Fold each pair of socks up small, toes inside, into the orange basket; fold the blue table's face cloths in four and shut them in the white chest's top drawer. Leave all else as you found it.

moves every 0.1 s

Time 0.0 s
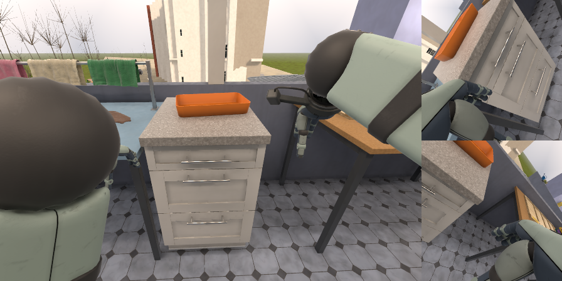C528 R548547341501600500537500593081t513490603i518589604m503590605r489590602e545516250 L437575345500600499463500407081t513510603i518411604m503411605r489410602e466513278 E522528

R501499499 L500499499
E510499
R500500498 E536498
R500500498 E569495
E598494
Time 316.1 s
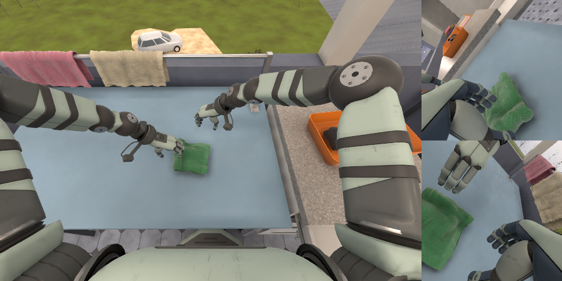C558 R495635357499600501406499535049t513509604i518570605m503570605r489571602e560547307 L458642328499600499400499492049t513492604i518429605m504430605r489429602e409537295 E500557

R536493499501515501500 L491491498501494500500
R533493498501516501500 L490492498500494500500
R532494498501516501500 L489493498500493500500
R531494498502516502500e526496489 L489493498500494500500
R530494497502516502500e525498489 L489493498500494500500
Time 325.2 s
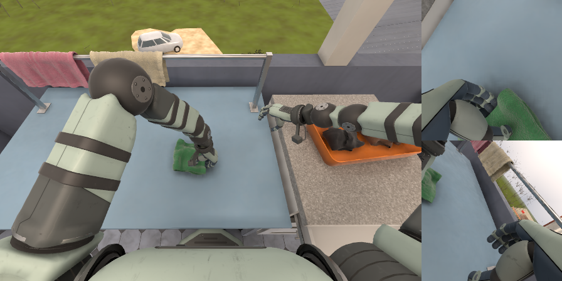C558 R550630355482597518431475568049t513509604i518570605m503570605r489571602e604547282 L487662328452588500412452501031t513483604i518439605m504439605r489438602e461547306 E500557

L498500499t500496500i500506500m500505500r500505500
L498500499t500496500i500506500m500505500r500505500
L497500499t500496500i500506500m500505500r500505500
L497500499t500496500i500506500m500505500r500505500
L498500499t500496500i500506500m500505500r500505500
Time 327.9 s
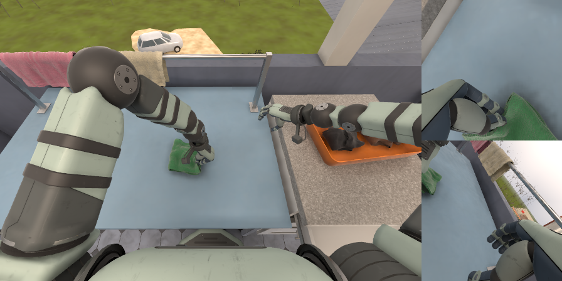C558 R550630355482597518431475568049t513509604i518570605m503570605r489571602e603547282 L484656328455589501411455501000t513469605i518458605m504462605r489462602e456541305 E500557

L492482499500500495500
L490482499500500494500
L488481499500500494500
L486482499499500494500
L484483499499500493500
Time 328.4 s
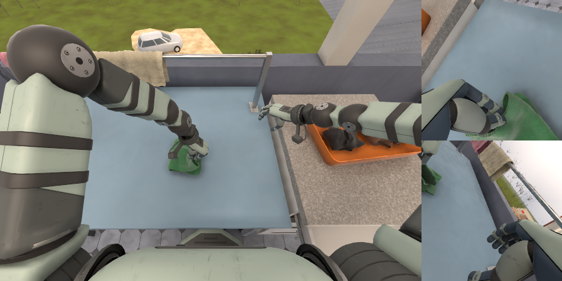C558 R550630355482597518431475568049t513509604i518570605m503570605r489571602e604547282 L479646328465594501406465501000t513468605i518458606m504462605r489462602e444534303 E500557

L482484499500500493500
L482486499500500492500
L482489499500500491500m501510494
L481490500500500491500
L480491499500500491500
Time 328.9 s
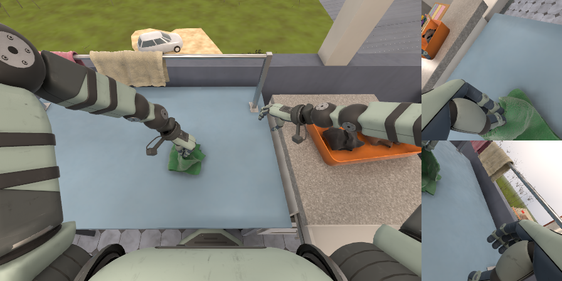C558 R550630355482597518431475568049t513509604i518570605m503570605r489571602e604547282 L470640328480598500402480501000t513468605i518457606m504463604r489462602e429530299 E500557

L481492499500500491500
L481493500500500492500
L481494499500500492500
L483495499500500492500
L485497499500500494500
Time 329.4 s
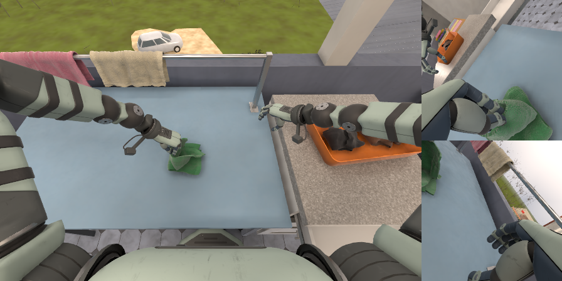C558 R550630355482597518431475568049t513509604i518570605m503570605r489571602e604547282 L461637328495600500400495501000t513468605i518457606m504463604r489462602e414532295 E500557

L486498499500500495500
L491499499500500497500
hold
hold
hold
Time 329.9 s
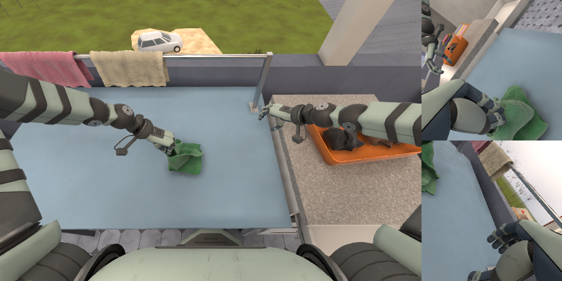C558 R550630355482597518431475568049t513509604i518570605m503570605r489571602e604547282 L458636328500600500400500501000t513468605i518457606m504463604r489462602e410533294 E500557

L500499499
L500499499
hold
L501499499
hold
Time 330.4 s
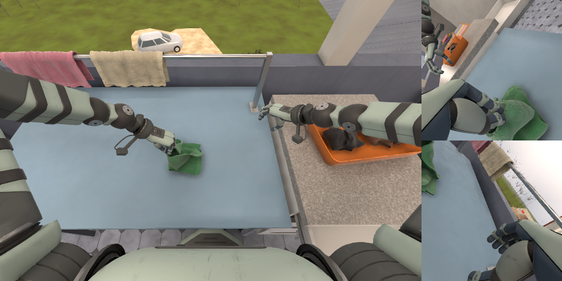C558 R550630355482597518431475568049t513509604i518570605m503570605r489571602e604547282 L458636328500600500400500501000t513468605i518457606m504463604r489462602e410533294 E500557

L500499499
hold
hold
hold
L494499499500500498500
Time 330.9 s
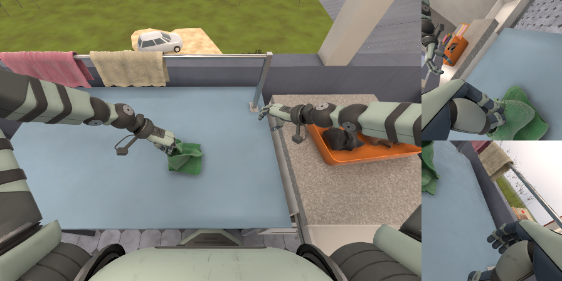C558 R550630355482597518431475568049t513509604i518570605m503570605r489571602e604547282 L458636328500600500400500501000t513468605i518457606m504463604r489462602e410533294 E500557

L488500499500500496500
L483501500500500494500
L482501499500500494500
L481502499500500494500
L481503499500500493500
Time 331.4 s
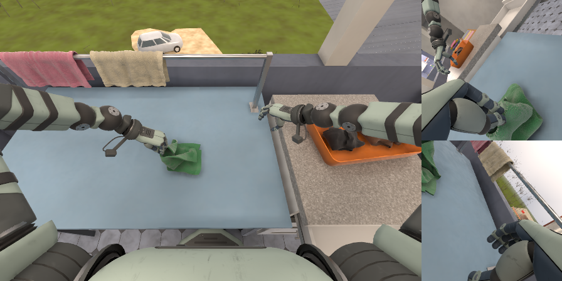C558 R550630355482597518431475568049t513509604i518570605m503570605r489571602e604547282 L451637329510600500400510501000t513467605i518457606m504463604r489462602e403537291 E500557

L480504499499500493500
L479504500500500492500
L479506499500500492500
L479507499500500493500
L480509499500500493500
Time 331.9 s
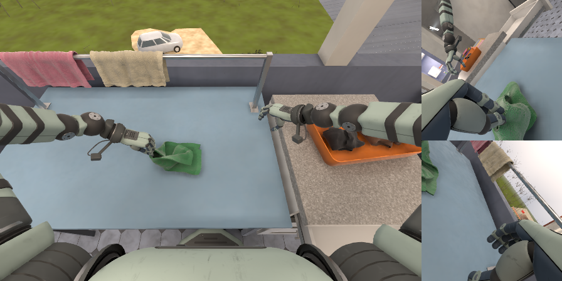C558 R550630355482597518431475568049t513509604i518570605m503570605r489571602e604547282 L440640329523597500403523501000t513467605i518457606m504463604r489462602e393545288 E500557

L480511499500500493500
L480513499500500493500
L481514500500500492500
L482514500500500493500
L482514499500500494500
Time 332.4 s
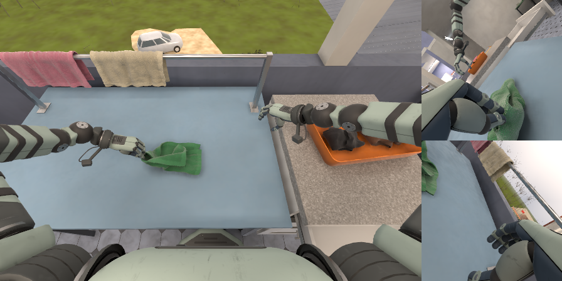C558 R550630355483597518431475568049t513509604i518570605m503570605r489571602e604547282 L430647329536593499407536501000t513467605i518456606m504463604r489462602e387559286 E500557

L484514499500500494500
L485514499500500495500
L486513499500500496500
L487513499500499497500
L489513499501499497500
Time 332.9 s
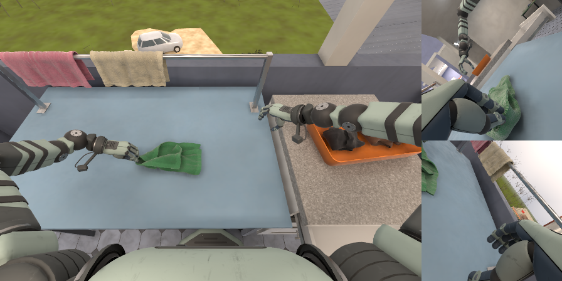C558 R550630355483597518431475568049t513509604i518570605m503570605r489571602e604547282 L422654329544590499410544501000t513467605i518456606m504463604r489462602e384573283 E500557

L490512498501500497500
L492511499500500497500
L493510499500500498500
L496506499500500499500
hold
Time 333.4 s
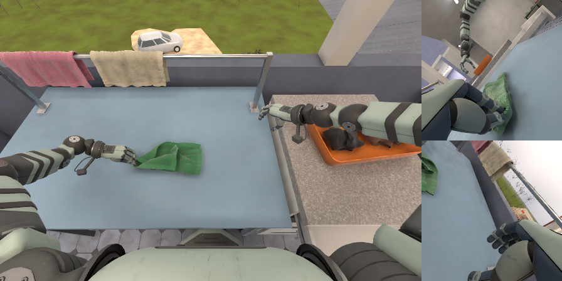C558 R550630355483597518431475568049t513509604i518570605m503570605r489571602e604547282 L418660329548588499412548501000t513467605i519456606m504463604r489462602e384584281 E500557

hold
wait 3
L502499498
hold
hold
hold
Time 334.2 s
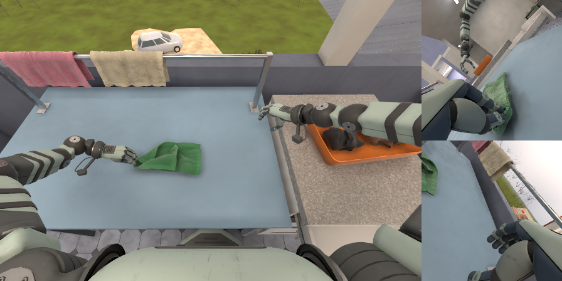C558 R550630355483597518431475568049t513509604i518570605m503570605r489571602e604547282 L418660329548588499412548501000t513467605i519456606m504463604r489462602e384583282 E500557

L499500499t504466480i497523488m501507495r500498500
L498502499t502482491i498509495m500496499r500493500
L497502499t500503499i499492500m500486501r500485501
L496500499t500512500i500488500m500482502r500485501
L495499499t499517501i500488499m500483501r501491500
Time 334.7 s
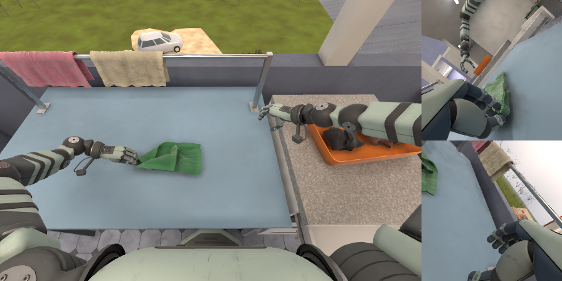C558 R550630355483597518431475568049t513509604i518570605m503570605r489571602e604547282 L417661329548588499412548501011t513471604i518445606m503450605r489447603e384585281 E500557

L494498499i500492498m500486500r500494499
L493497498t500505500m501490500
L494497499t500500501
L494496499500500501500t500499500i499502499
L495496499i499504499m500497501
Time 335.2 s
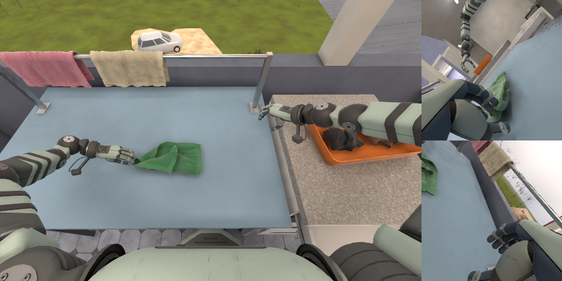C558 R550630355483597518431475568049t513509604i518570605m503570605r489571602e604547282 L413659329547588499412547501027t512479605i518438605m504440604r489443602e383585280 E500557

L495495499500500502500t500499500i499505500m500498502
L495494499i499505500m500499501
L496493499501500501500i499505500m500501501
L496494499500500501500m500502500
L497493499500500502500i500502500m500503500
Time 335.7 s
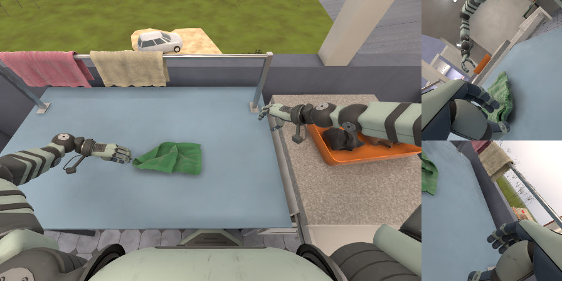C558 R550630355483597518431475568049t513509604i518570605m503570605r489571602e604547282 L410657329545589499411545501023t512478605i517445604m504440606r489443602e382583280 E500557

L497493499i501500501m500503500
L498494499i501499501m500503500
L498495498500500501500
Lm500501499
L501498499
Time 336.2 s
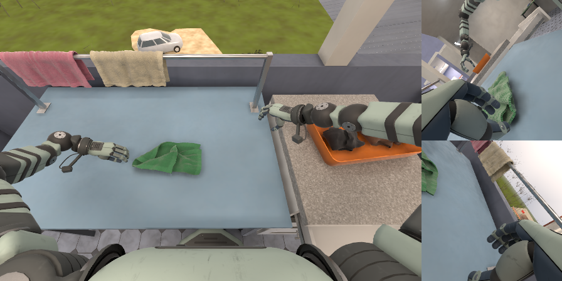C558 R550630355483597518431475568049t513509604i518570605m503570605r489571602e604547282 L409655329544590499410544501022t512478605i518444605m504443605r489443602e382580280 E500557

hold
hold
R494501495500503501500t500501500i500498500m500498500r500498500 L500494499500498501500t500501500i500498500m500499500r500498500
R486502491501506501500 L499489500500494503500t500505500i500495500m500495500r500495500
R481503488502507501500 L499486499500491504500t500508500i500492500m500492500r500492500
R479504488502508502500t500501500 L499485499500490504500t500510500i500490500m500490500r500490500
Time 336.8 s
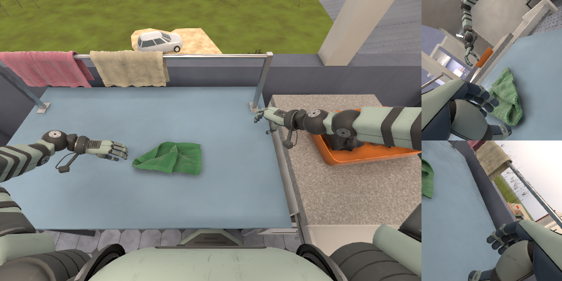C558 R544631352483596521438473573047t513509604i518569605m503569605r489569602e604547282 L408651329540592503409540492034t512484605i518438606m504437605r489437602e381573279 E500557

R477505487503509502500 L498484500499489504500t500508500i500492500
R475505487503510502500e493507511 L498484501499489505500
R473506487503511502500e491509514 L499484501499488505500e497472489
R472507487503511502500 L500485500499487505500
R471507487503510502500 L499487500500487504500
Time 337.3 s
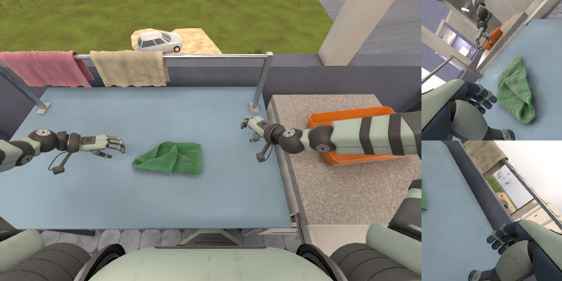C558 R529634346484594529454467582046t513510604i518568605m503569605r489569602e600550289 L407643330530595510410532471046t512490605i518431605m504432605r489431602e379558274 E500557

R471507487503509502500 L499488500500486504500
R471507489503508502500 L500489501499486502500
R471508489504507502500 L501489501500486500500
R472508490504506501500 L501490501500487500500
R474508490503506501500 L501491501500487500500
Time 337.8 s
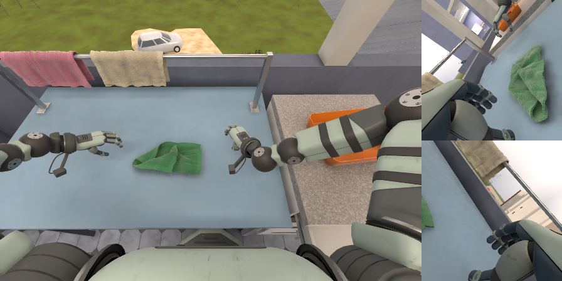C558 R514638341486592536466461586046t513510604i518568605m503569605r489569602e586556301 L407638332525595516419530449046t512490605i518431605m504432605r489431602e378549267 E500557

R475507492503506501500 L501492502500488500500
R478507493503505501500 L501494501500489500500
R480506494502505501500 L502495501500490500500
R484505494502504501500 L502496500501492501500
R492503497
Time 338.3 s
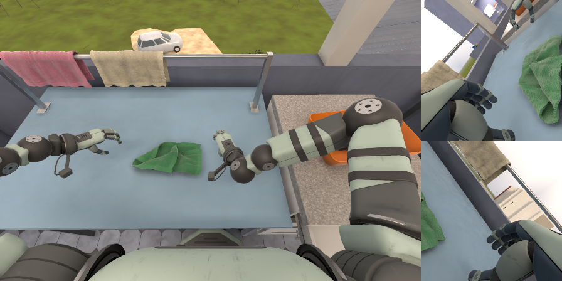C558 R503642338487590541474457586046t513510604i518568605m503569605r489569602e577568307 L407636333521595521430530435046t512490605i518431605m504432605r489431602e378546263 E500557

L501498499500498500500
hold
L501499499500500500500
hold
hold
R502500498
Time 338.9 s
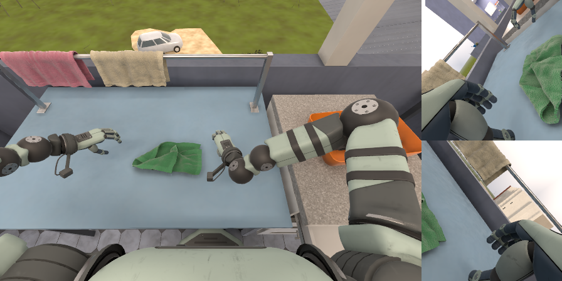C558 R503642338487590541474457586046t513510604i518568605m503569605r489569602e576569308 L407636333521595521431530435046t512490605i518431605m504432605r489431602e378545263 E500557

R503500498
hold
hold
hold
B497506500
B493517499
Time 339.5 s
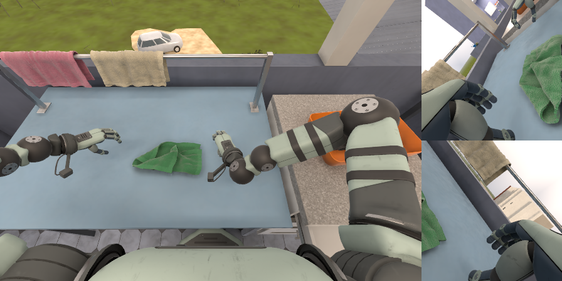C558 R503642338487590541474457586046t513510604i518568605m503569605r489569602e575568307 L407636333521596520430529435046t512490605i518431605m504432605r489431602e377545262 E500557

B487530498
B482541498
B478549498
B477553498
B477554498
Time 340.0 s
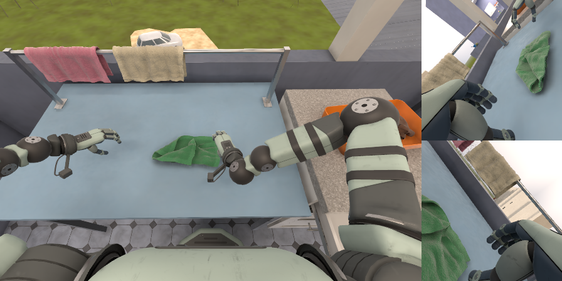C558 R503642338487590541474457586046t513510604i518568605m503569605r489569602e576568308 L407636333522595521431530435046t512490605i518431605m504432605r489431602e378545263 E500557

B478551498
B480544498
B484535498
B490524499
B495511500
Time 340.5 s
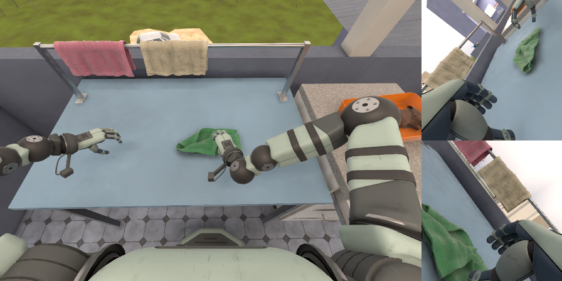C557 R504642339488590542474457586046t513510604i518568605m503569605r489569602e577568309 L408636334522595521431530435046t512490605i518431605m504432605r489431602e379545264 E500557

hold
hold
hold
hold
hold
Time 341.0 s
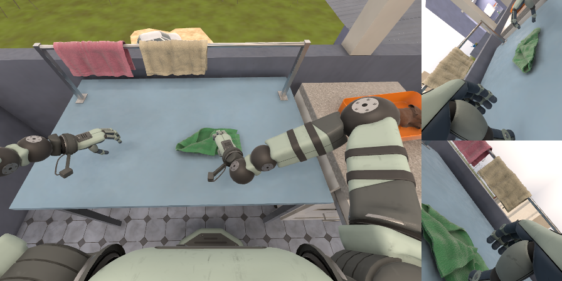C558 R503642338487590541474457586046t513510604i518568605m503569605r489569602e575568307 L407636333521596521430529435046t512490605i518431605m504432605r489431602e377545263 E500557

hold
hold
hold
hold
hold
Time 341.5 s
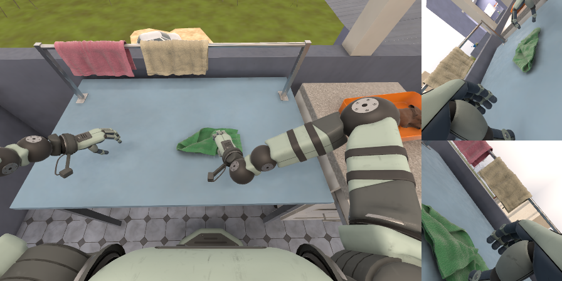C558 R503642338487590541474457586046t513510604i518568605m503569605r489569602e576568308 L407636333521595521430530435046t512490605i518431605m504432605r489431602e377545263 E500557

Re506507498
Re512514495
Re513520493
Re513522493
Re512522492
